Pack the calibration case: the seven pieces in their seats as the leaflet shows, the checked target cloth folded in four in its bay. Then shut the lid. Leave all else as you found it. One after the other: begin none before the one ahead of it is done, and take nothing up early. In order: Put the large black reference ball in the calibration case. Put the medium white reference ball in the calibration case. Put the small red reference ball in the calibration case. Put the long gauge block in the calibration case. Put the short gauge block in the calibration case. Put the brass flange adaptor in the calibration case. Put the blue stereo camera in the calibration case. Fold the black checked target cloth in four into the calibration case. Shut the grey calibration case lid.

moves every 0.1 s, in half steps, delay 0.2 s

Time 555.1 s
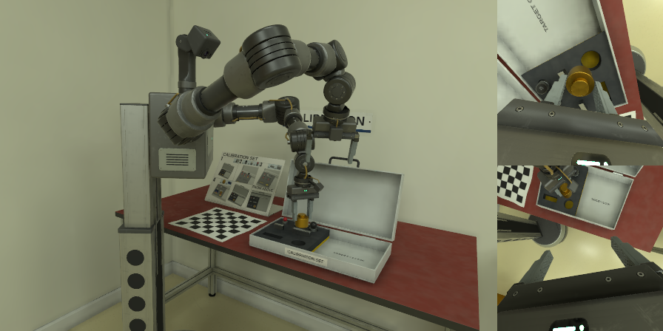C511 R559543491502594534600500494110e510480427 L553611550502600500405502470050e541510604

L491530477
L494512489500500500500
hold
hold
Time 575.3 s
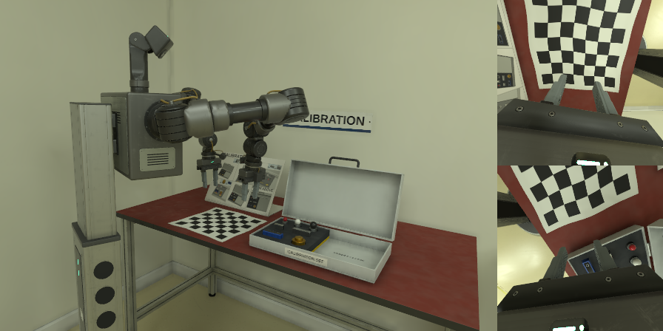C511 R499600586493599507569500572050e533504535 L451601632508599493431500428051e417501681

R504502499 L504500499 B482497534
B488498523
R505502497 B494498511
L506500499
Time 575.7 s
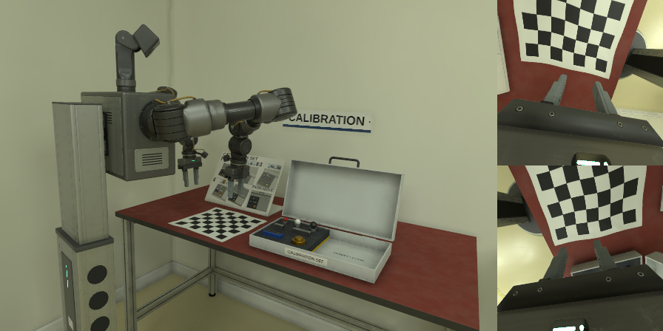C511 R487600593492599506561500579050e528504545 L435601633509599494439500420051e397501678

hold
hold
hold
hold
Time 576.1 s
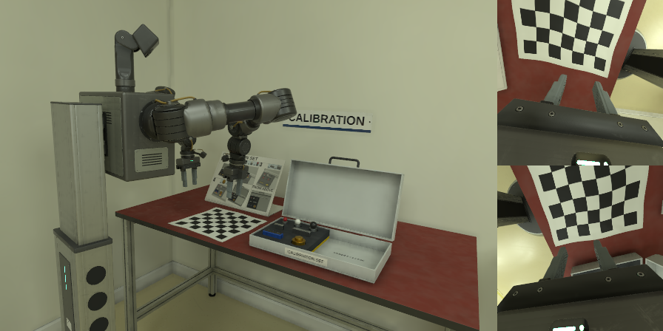C511 R487601593492599506560500580050e527504546 L435601632509599494440500420051e394501677

hold
hold
hold
R505512503 L505512503 B500500500
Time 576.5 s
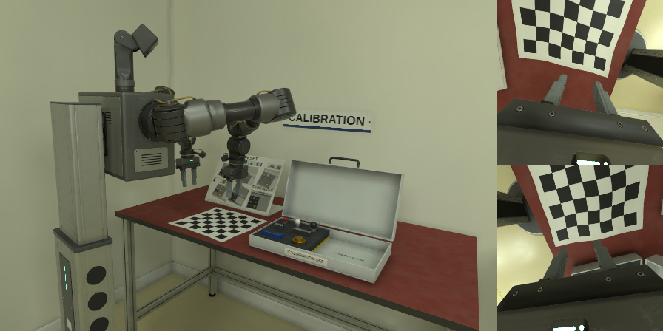C511 R487601593492599506560500580050e527504546 L434600632509599494440500420051e394501677

R507528507 L507528507
R517556513 L517556515
R526578519 L527578521
R531596522500502500500 L531596524500502500500
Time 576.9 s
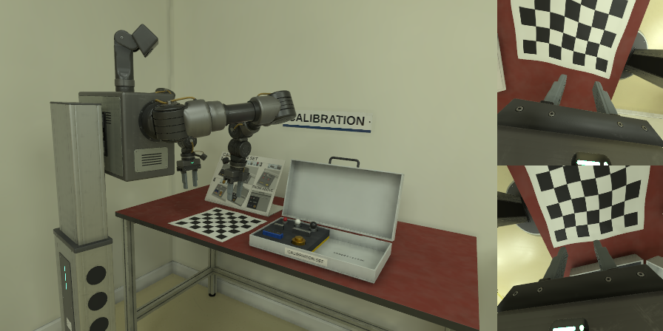C511 R488604594492599506560500580050e527506546 L435604633509599494440500420051e395503677

R531598524e493568516 L532598526e519572494
R529596521e489564516 L529596523e519566492
R524590518e487562517 L524590520
R516576511 L514576511
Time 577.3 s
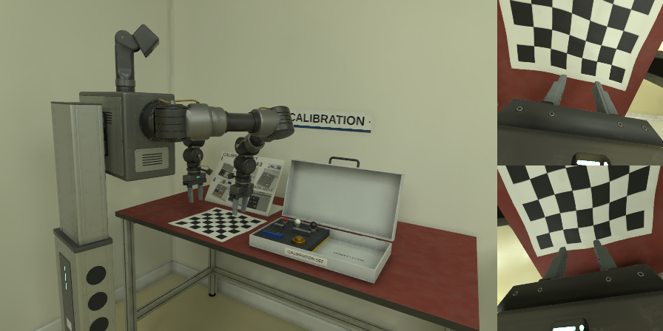C511 R494623599491599506561500580050e526520549 L442623638508599493439500420051e398518677

R507560507 L507560507
R502544502 L502544502
R500532500 L498534500
R500518500 L500518500
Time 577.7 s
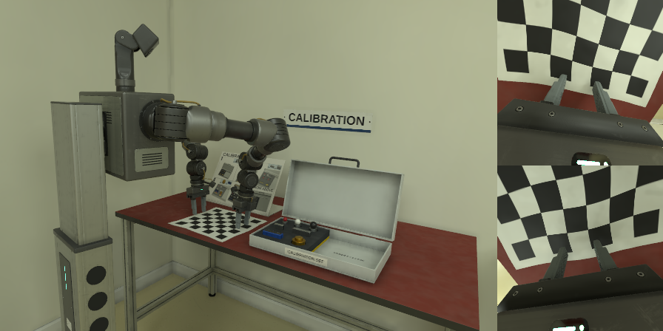C511 R497638601492599506561500580050e524531552 L445638640508599493439500420051e401529675

hold
R500510500500500500490 L500510500500502500490
R500510500500500500490 L500510500500502500490
R500510500500500500490 L500508500500500500490
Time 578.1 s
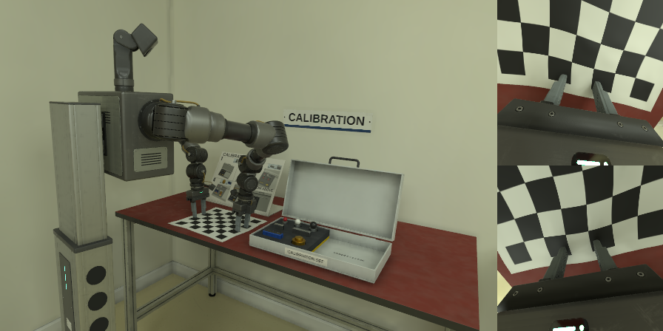C511 R497640601492599506561500580050e523534552 L445640640509599494439500420050e401532674

R500510500500500500490
R500510500500500502490 L500510502500500500490
R500510500500500502490 L500508502500500500490
R502510500500502500490 L500508502500500500490
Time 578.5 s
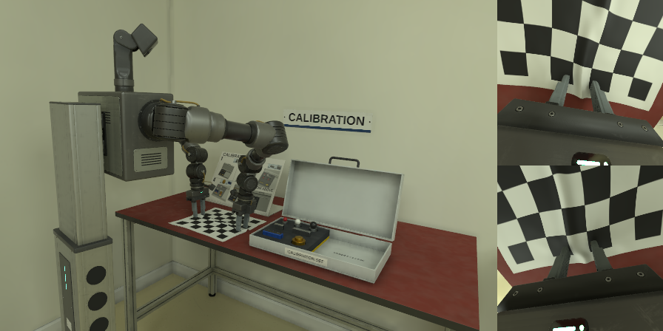C511 R497640601492600506561500580035e523534552 L445640640509599494439500421041e401532674

R502510500500502500490 L500508502500500500490
R502510500500500500490 L500508502500500500490
R502510498500500500490 L500508502500500500490
R502510498500500500490 L500510502500500500490
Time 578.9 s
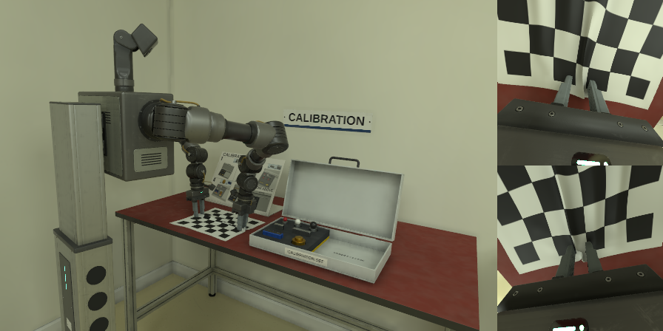C511 R497640601492599506561500579021e523534552 L445640640509599494439500421031e401532674

R502510500500500500490 L500508502500500500490
R502510500500500500494 L498508502500500500491
R502510500500500500494 L498510502500500502494
R502510500500500500494
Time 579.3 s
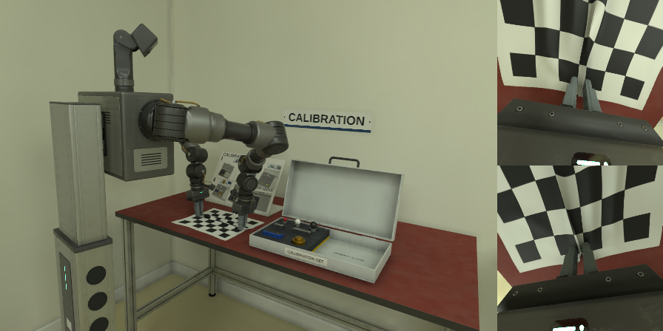C511 R497640601492599507561500579012e523534552 L445640640509599494439500421008e401532674

hold
hold
hold
L498510502500500500490
hold
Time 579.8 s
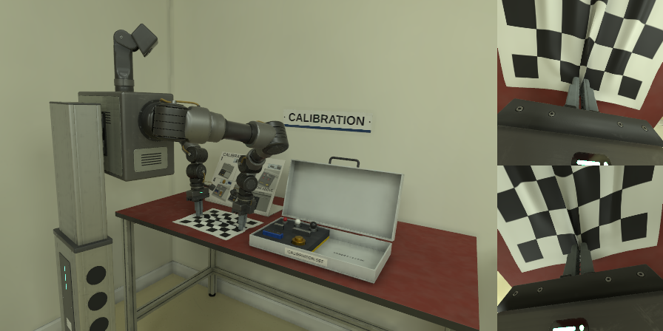C511 R497640601492599507561499579004e523534552 L445640640508599494439500421006e401532674

hold
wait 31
R504498499498500500500 L496498503
R504484499498498500500 L496484501498498502500
R505456503 L496456501498496502500
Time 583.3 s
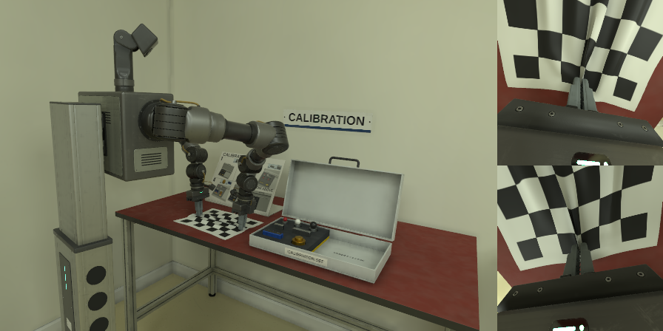C511 R497640601492599507561499579004e523534552 L445640640509599494439501421003e401532674

R505428503500496500500e509444496 L493430497500494502500e496444509
R509408513502492500500e508428498 L495408497502492500500e494430509
R515400526502486500500e502424502 L498400500504486499500e493424507
R528402549506478499500e494428509 L504404509506478499500e496424501
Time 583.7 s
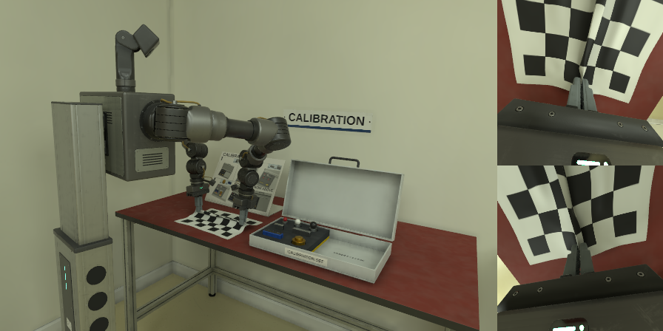C511 R497630602491599507559500581004e525524551 L444630640509599494441500419003e399523676

R541408575509472496500 L510410518510472498500
R552422598511466496500 L513422526512464498500
R555432611513462495500 L518432531513460495500
R550448606513464493500 L520448529513462495500
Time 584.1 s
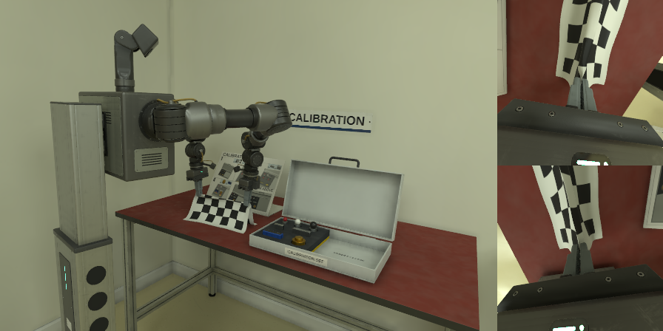C511 R503613610492599509548496588004e524513553 L445613642511599499453504412003e399511676

R541460592513470493500 L521460522513468495500
R529484562511478494500 L516484509511478496500
R518508531511486494500 L510506498509486496500
R504530491507494496500e517514482 L501530475507492496500
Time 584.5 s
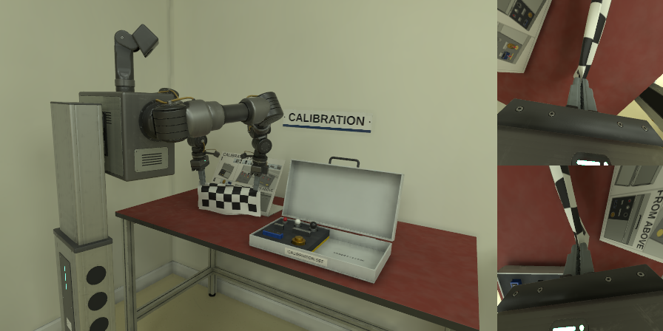C511 R512601631492598516525487596004e516508563 L449601647513599511477514404003e400503674

R496542460508498498500e533512461 L493542456506496499500
R492542440506500499500e542512447 L490542439506500499500
R488540431506502499500 L488540431506500499500
R488544431 L486544431
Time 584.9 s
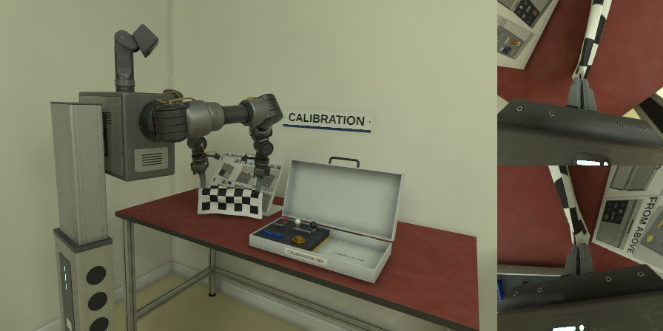C511 R514607631493597521518480596004e520511558 L449607642514597518484520403003e409507669

R487556435502500500500 L488556437e553544457
R488562441 L488562441502500502500
R491564445502500500500 L491562443
R491564443 L489562443502500500500
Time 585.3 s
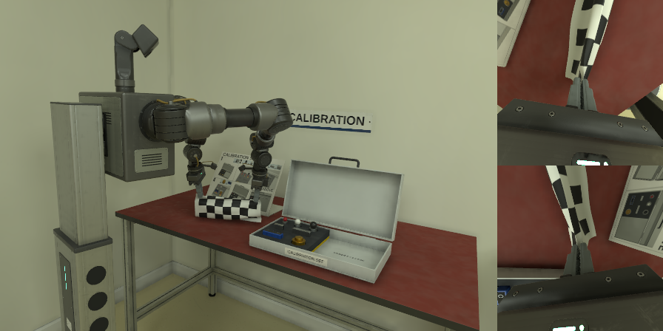C511 R511616617494597524518478596004e526516549 L447616628514597520484522404003e420516660

R491562443 L489562445
R489560445e516556458 L489560447
R490556451502500500500 L490556451502500500500
R495544462 L493544463
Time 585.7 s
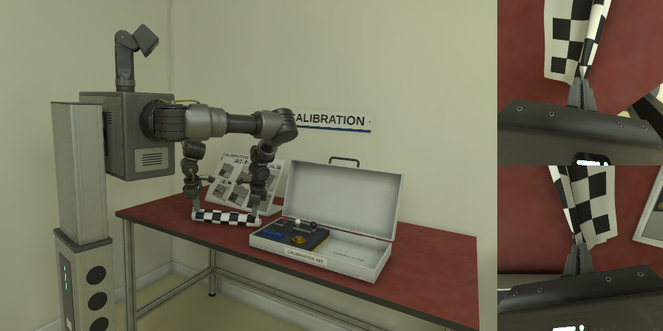C511 R510628607494597525518477596004e529523543 L445628619514597521484523404003e426526653

R497528474502500500516 L495528473500500500518
R496512482 L496512482
R495504487 L496504489
R496500493 L498500492
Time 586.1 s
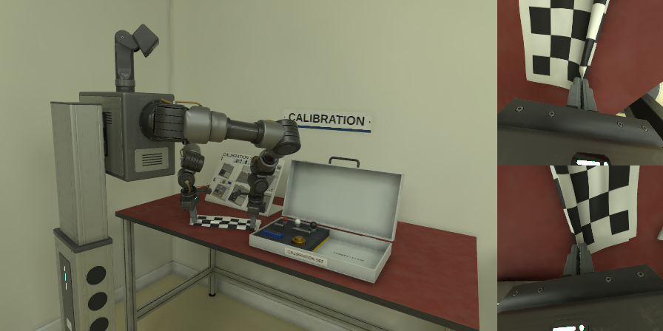C511 R509637599494596526518476595004e531531536 L444637610514597522484524404003e430535645

L499500496
hold
R500500500
hold
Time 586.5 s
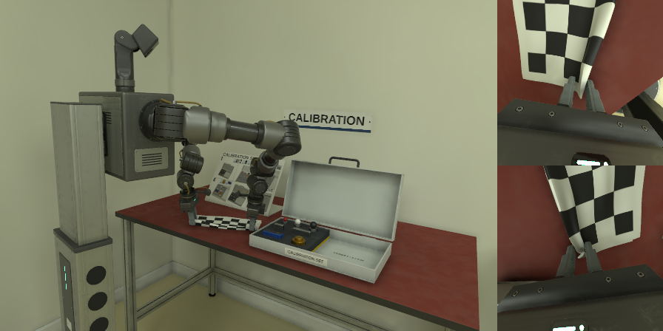C511 R508637597494596526518476595020e532532535 L443637608514597522484524404021e431536644

hold
hold
R498498488500500500504 L497498486500500500504
R495496474 L495496473
R494488460 L492486459
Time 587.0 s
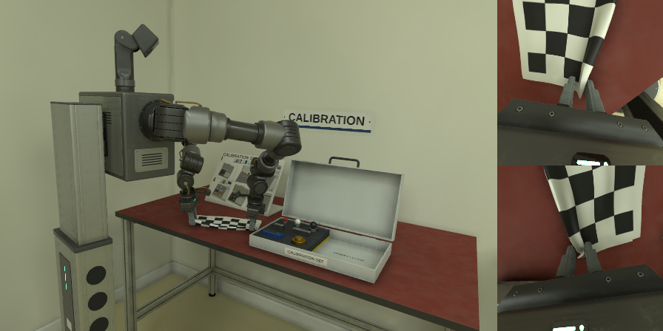C511 R508637597494596526518476595020e532532534 L443637608514597522484524404021e431536643

R493478454500500500511 L493474454502500500511
R491456465500504502500 L500450469500504502500e523456471
R488438482498510502531 L508432490499512504530
R482436500497524505500e503452504 L521436514497526507500
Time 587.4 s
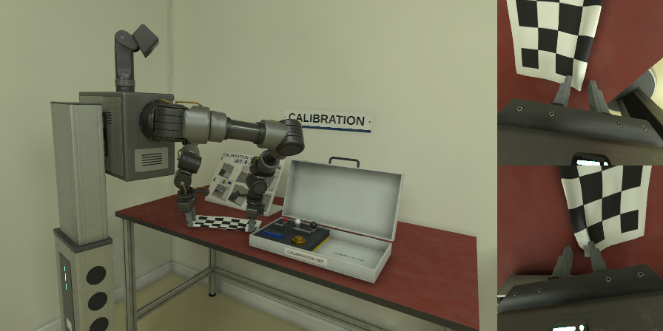C511 R507634589494596526518476595035e535529527 L442634601514597522484524404036e436533636

R471450508493538507500 L533456532494538511500
R462468514492550512500 L546474546493550516500
R457478519492558512500 L553482553491558516500
R455482519494564511500 L558486554491564514500
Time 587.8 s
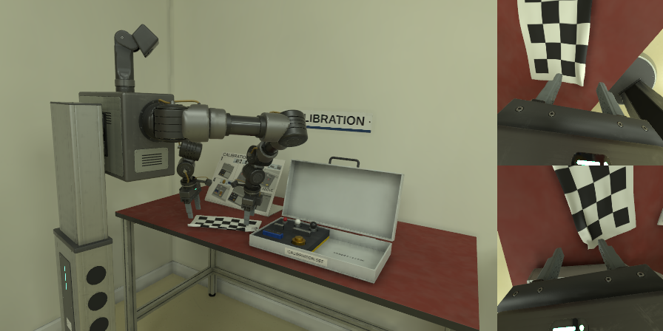C511 R503624589495597525534478592066e535522528 L446623603513598518468521408066e434524641

R454484517494564511500 L558486554488566513500
R454486517494564511500e482494551 L556484556488566511500e471472536
R455484519496564511500e476492556 L556484556487566509500e482472524
R455484519496566509500 L558484556487566507500e490476510
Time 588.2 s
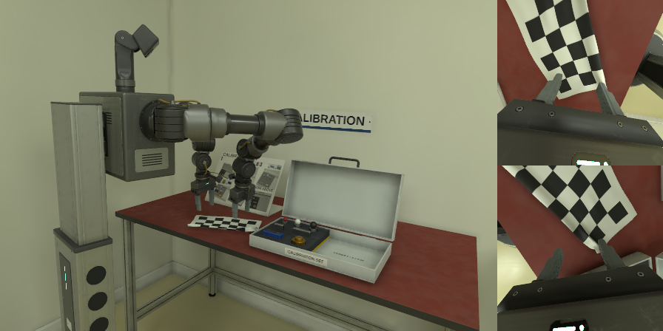C511 R495620592497597522570486570066e532522537 L457620613508599507431510429066e426519653

R454486517496566509500 L558486554487566505500e496480503
R454484517496564509500 L558484554486566503500
R454484517496564511500 L558484554486564501500
R458486516498558509500 L551486549485558499500
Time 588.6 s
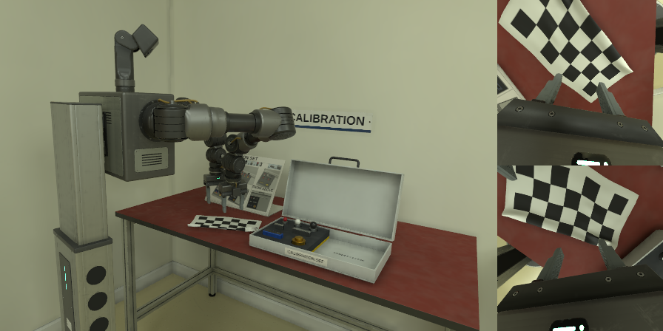C511 R486617596501598520594493532066e527520548 L468617625502600495406501466066e423514656

R466490513499548506500 L543486542487550498500
R475492509499534504500 L533490530491538498500
R485494505498522502500 L520494518494524499500
L509498506498510498500
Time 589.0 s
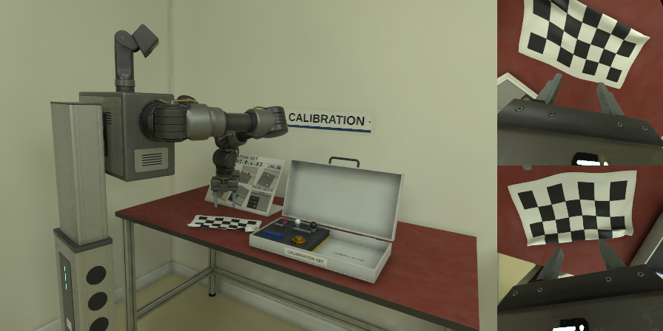C511 R477614599503598518600499493066e521520557 L479614635498599485400499506066e426512652

R498500500500504500500
R498500500
L498500500500500500500
hold
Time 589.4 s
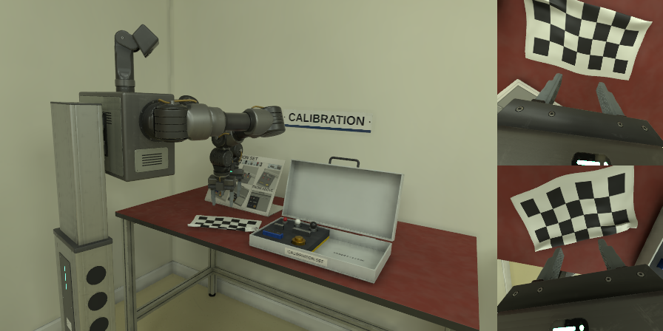C511 R475613600503599517598500483066e520519559 L482613637497598483402500517066e428513650

R500500500 L500500500
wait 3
R500512502 L497512495
R501528504500498500500 L496526489
R501554506e498538502 L494552479500498500500
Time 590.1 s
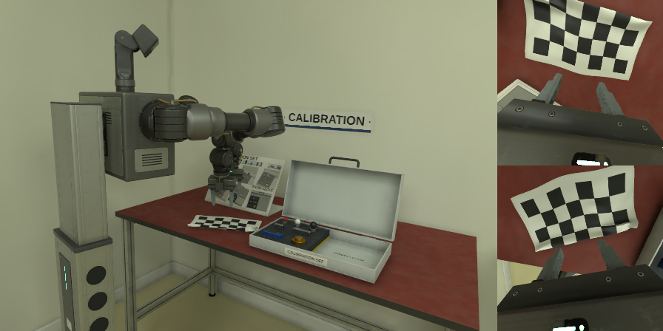C511 R475613600503599517598500483066e520520559 L482613637497598483402500517066e428513650

R502574508500498500500e495554503 L494572471500496500500
R502584508500496500500e492562502 L494584469e506576491
R501582506e491562498 L493582473500498500500e504576489
R501568504e493552495 L495570483500498500500e502564487
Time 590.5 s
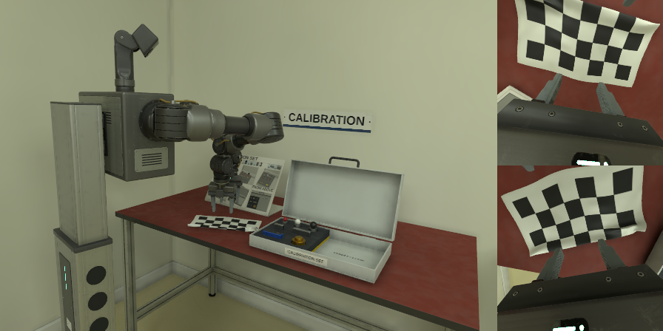C511 R476623601503599517599500484066e519527560 L481622633497598483401500516066e429520649

R500554502e493542495 L498556490e501552485
R500538500502500500500e495530497 L499540496e500542488
R500530498 L500530498e496534493
R500516500 L498518502e499518496
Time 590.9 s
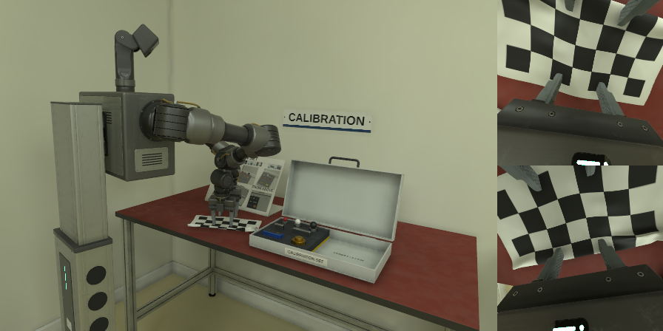C511 R476637602503599517599500485066e517538560 L480637629497598482401500515066e429533647

hold
R500512500498500500490 L498512502500500500490
R500512500498500500490 L498512500500500500490
R500512500500500500490 L498512500500500500490
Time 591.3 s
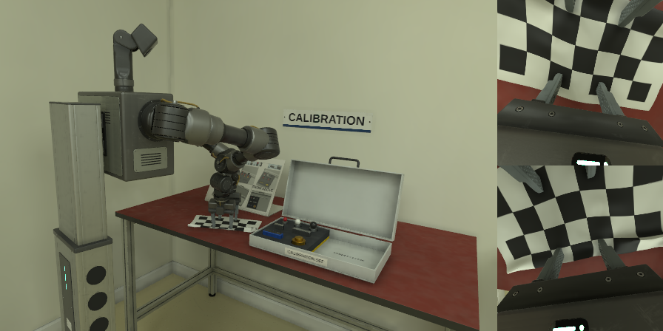C511 R476640602503598518599500485066e517540559 L480640629498598483401500515066e429537645

R502512500500500500490 L500512500498500502490
R504512499500500500490 L500512500498500502490
R504512497498500500490 L500512500500500500490
R504512497498500500490 L498512502500500500490
